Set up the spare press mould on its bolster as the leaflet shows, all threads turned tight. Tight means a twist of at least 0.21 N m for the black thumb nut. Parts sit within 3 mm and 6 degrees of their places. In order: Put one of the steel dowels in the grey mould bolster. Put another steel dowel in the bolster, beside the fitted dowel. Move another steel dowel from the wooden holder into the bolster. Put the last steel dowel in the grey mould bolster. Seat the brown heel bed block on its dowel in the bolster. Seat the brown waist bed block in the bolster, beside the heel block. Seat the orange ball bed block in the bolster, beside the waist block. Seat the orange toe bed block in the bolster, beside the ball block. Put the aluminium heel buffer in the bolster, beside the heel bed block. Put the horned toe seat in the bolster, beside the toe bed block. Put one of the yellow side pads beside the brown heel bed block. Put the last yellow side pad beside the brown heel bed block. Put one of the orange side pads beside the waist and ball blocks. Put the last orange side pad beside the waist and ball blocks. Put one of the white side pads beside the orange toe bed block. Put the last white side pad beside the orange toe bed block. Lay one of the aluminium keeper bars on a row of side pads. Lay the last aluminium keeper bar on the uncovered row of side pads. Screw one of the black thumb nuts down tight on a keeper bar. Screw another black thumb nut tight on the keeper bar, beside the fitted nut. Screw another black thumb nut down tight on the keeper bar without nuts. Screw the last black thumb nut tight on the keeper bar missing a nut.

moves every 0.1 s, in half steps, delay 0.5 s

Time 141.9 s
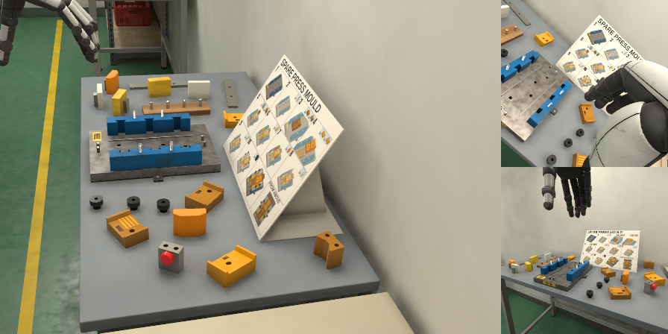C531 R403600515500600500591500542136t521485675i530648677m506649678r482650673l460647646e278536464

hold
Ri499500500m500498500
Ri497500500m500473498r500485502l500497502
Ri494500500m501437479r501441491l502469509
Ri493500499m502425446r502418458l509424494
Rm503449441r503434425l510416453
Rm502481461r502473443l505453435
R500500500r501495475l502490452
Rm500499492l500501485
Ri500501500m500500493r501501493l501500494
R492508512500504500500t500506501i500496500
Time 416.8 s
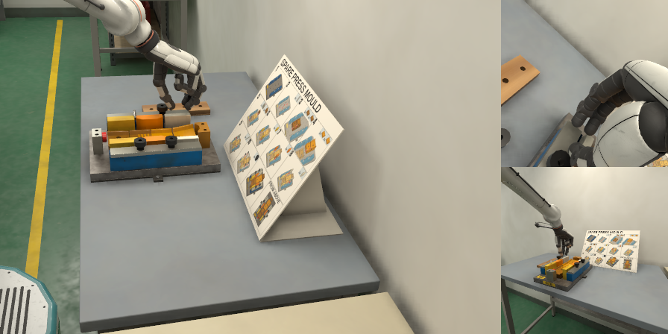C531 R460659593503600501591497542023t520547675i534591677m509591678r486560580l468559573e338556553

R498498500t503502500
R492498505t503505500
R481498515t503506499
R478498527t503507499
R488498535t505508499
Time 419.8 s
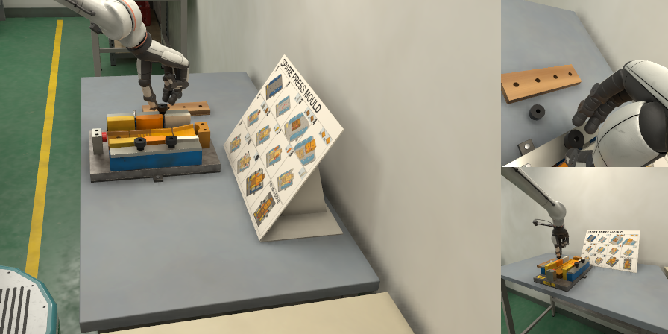C531 R450657592503600502559497581033t521539677i533593678m509593678r486557594l470556585e338556550

hold
Rt500504500i500494499m500494499
hold
Rt500505500i500494500m500495500
Rt500504500i500501500m500501500
Rt500504500i500501500
Rt500506499i499495499m500497499
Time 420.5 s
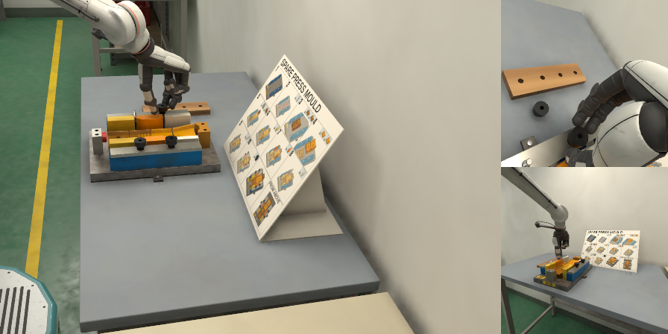C531 R450660592502600502559497581032t522540676i533593678m509593678r486557594l470556585e339556550

Rt502519494i498486496m500489496r500500497l500500497
R498502500t503531488i497480493m499483493r500500496l501500496
R496502500500512500500t504535486i497479493m499483493r500500496
R496500500500536500500t504535486m499483493r500500496l501501496
R496500500500550498500r500500496
R496500500500548498500t507535486r500501496l500501497
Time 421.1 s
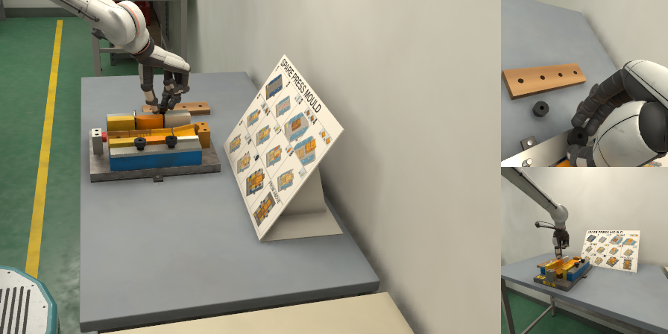C531 R450660592502600502559497581022t521545677i534589678m509588678r486557594l470556584e339556550

R498500500500540498500r500501496l500501497
R498500500498538500500
R498500500498536500500t512534486r500501496l500501497
R500500498498532498500
R500500498498530498500t514533487m500482492r499501497l500501498
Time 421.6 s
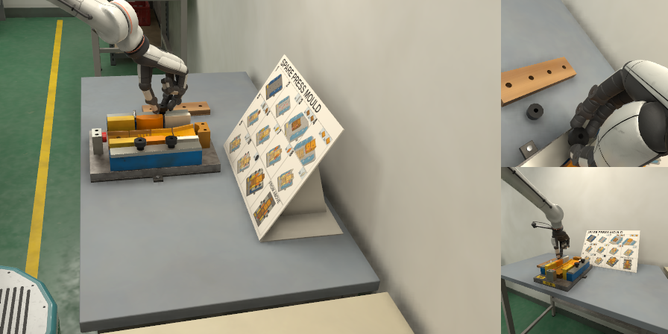C531 R449660592502600502576497565018t518547676i534586678m508586677r486557587l470557578e334555551

R500500496498530500500
R500500496498532500500t516533487m500481491r499502499l500501499
R500500496498536500500
R500500496498536502500t517534487r500502499
R500500496498534502500
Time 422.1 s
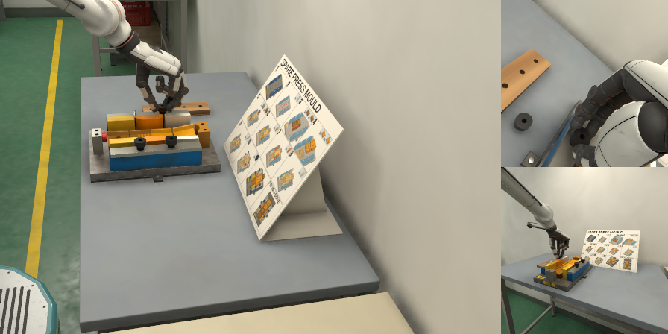C531 R449660593502600502593497536015t514549675i535584677m508587678r486559581l469558574e329553552

R500500494498524500500t519534487m499479491
hold
Rt520535486
hold
Rt516528490i496488495m499483492
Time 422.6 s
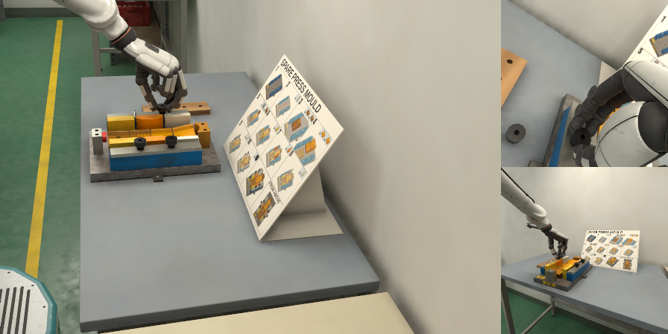C531 R449660593502600500600498504015t514549675i535582677m509588678r486561580l469560572e328553555

Rt506511497i498495498m500493497
Rt499500500i500501500m500501500
Rt500499500
Rt501499500i500502500m500501500
R498500494t501499500i500502500m500502500
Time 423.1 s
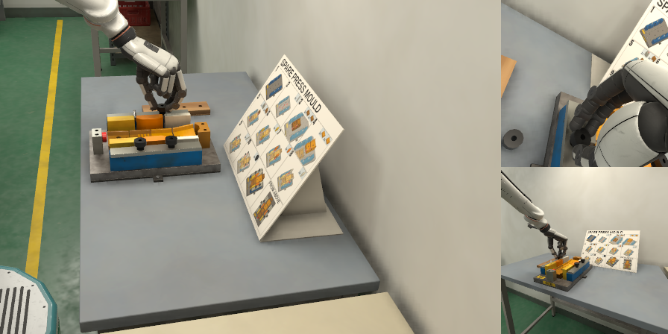C531 R449660593503600499600497498016t515548675i535582677m509588678r486561579l469560572e328553555

Rt501496500i499505500m500505500r500499501l500499501
Rt504495500i499506500m500506500r500498506l501497504
Rt505496501i498506500r500498505l502496506
R498498498t505499501i499503500r500498509l501498507
Ri499500501
Ri500499500r500499507l500500502
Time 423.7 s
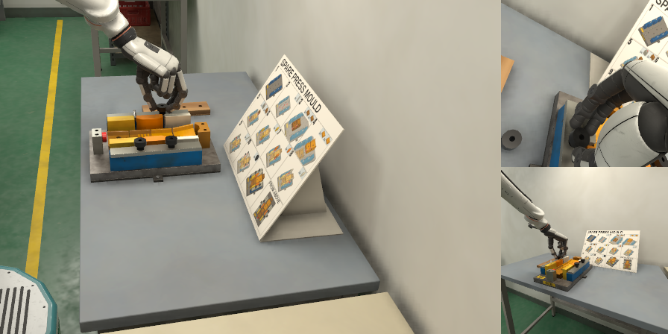C531 R449660592503600499600497496024t514544676i535588678m509591677r486561580l469559573e328553555

Ri500499500m500500501r500500503l501500502
Rt501500500m500499500r500500502l501500503
Rm500499500r500500501
R498498500t501497500i500503500m500502500l500500502
R498482502502496500500t500497500
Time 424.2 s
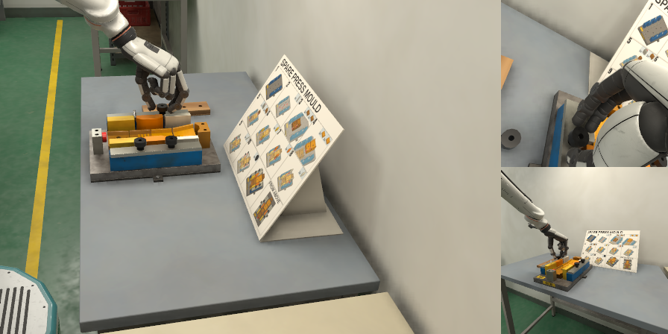C531 R449660592503600499600497496032t520541676i534593678m509595678r486557590l469556581e328553555

R498464506502492500500
R493470518500478500500m500499500
R488488529500464500500
R490498535500458500500
R490500533502458500500
R490502533502458500500
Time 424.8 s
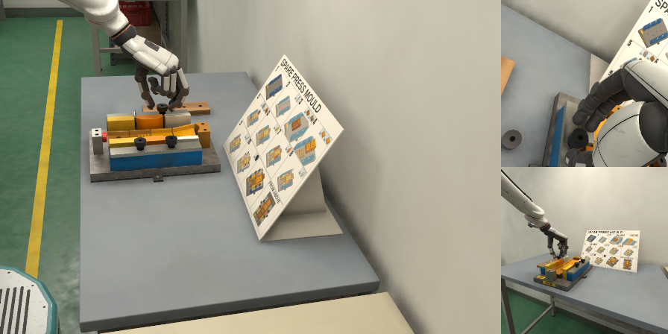C531 R449658593503600499600497498037t521538677i534595678m509597678r486557594l470556584e327553555

R490502531502460500500
R490508531504462500500
R490536531504462500500
R490566531504462500500
R493576522502472502500
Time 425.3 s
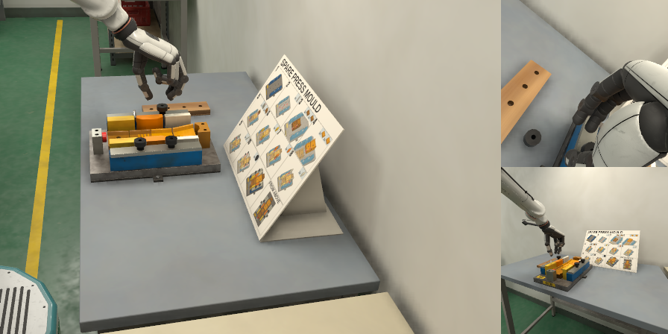C531 R446656603503600499593498536036t521538677i534595678m509596678r486557594l470556584e327553554

R495566508
R496542500504496500500
R496518496
hold
hold
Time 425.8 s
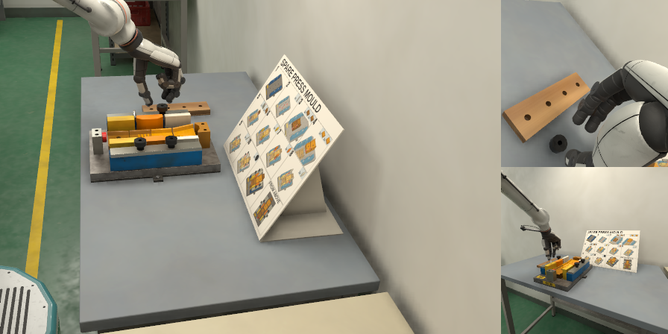C531 R444666611503600501577498564036t521538677i534595678m509596678r486557594l470556584e333554555

R498500500500502500500
R500510502
R502520504500502500500
R502526502
R500524498500502500500
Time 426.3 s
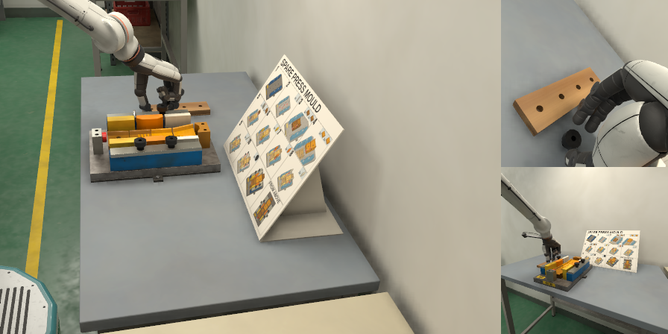C531 R444673612502600502574497567036t521538677i534595678m509596678r486557594l470556584e338556557

R498512498
hold
hold
R498498498
Rt500503500i500497500m500497500
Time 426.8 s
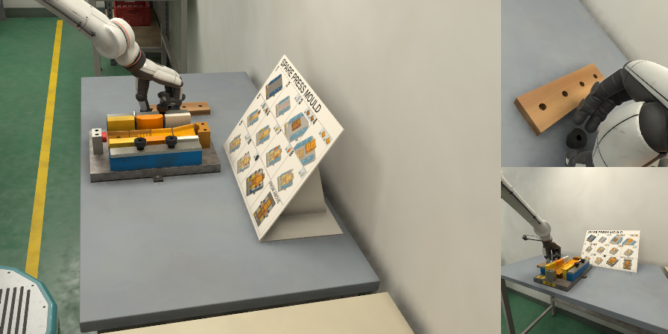C531 R445679612502600502576497565036t521538677i534595678m509596678r486557594l470556584e341558558

Rt500505500i500495500m500495500
Ri500495500m500495500
Rt500504500i500495500m500495500
Rt500504500i500495500m500495500
Rt500504500i500495500m500495500
Rt500499500i500500499m500495500
Rt500504499i499497499m500499499
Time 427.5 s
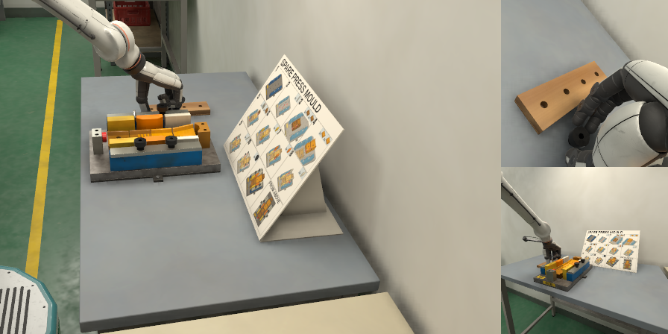C531 R445679612502600502576497565031t521541677i534592678m509593678r486557594l470556584e341558558

Rt501511497i499495499m500498498r500500497l501500497
Rt501513497i499494499m500497498r500500496l501501496
R498494498t501511497r500500496
R498476498i499493498m500495498r500500496l501501496
R500452500r500500496
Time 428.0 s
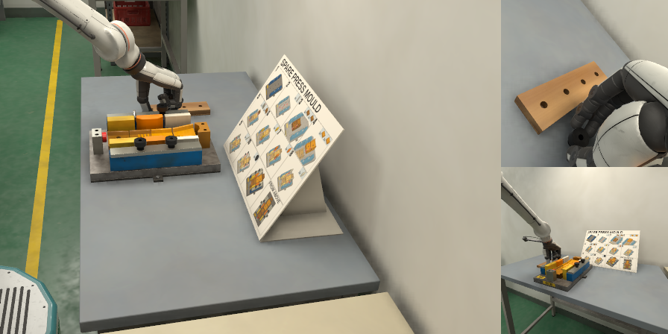C531 R445679612502600502576497565023t521543677i534587678m509586678r486557594l470556584e341558558

R500420498500498500500t501511497r500501496l500501497
R496400494500494500500t501512497r500501496l500501497
R489408479500476500500t501514497i498492498m500494498r499501496l500501497
R484426467500458500500t501515496i498491497r499501496l500501497
R481450457500448502500l500501497
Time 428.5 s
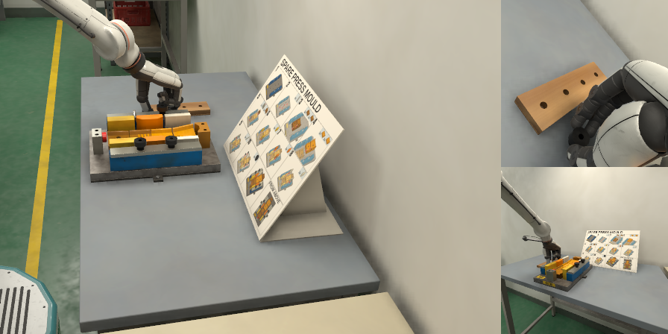C531 R444677612502600502576497565021t521545676i534587678m509586678r486557589l470557580e340557558

R475476452500440504500r500502498l500501498
R473496448500434504500r500502498
R474502444500430504500
R472502444500430504500
R472502446500432504500
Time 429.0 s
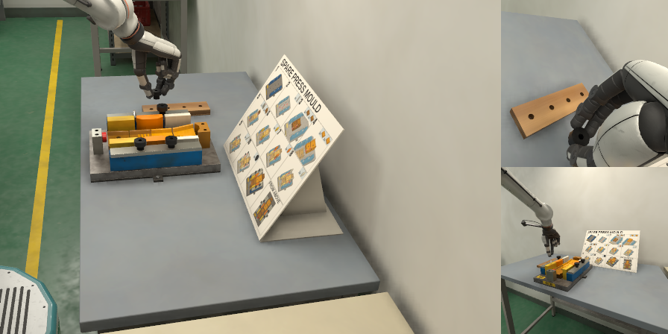C531 R442654607504600502559496580020t521545677i534587678m509586678r486558582l469559574e332554552

R477504454500442504500
R484516469500460504500
R491520483498478504500
R494514494498490504500
hold
